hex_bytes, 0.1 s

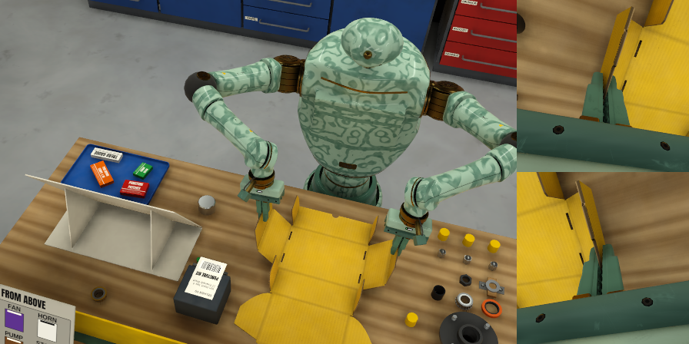R 30 1237 941, 5 98 -20, -94 11 32, 2. L 384 1238 831, -14 98 -13, -96 -10 25, 3. Base. Camera 1359, 1 75 67, 100 -1 0

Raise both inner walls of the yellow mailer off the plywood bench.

8077747C6800800800FFF80688F7C1800800800FFF800800800
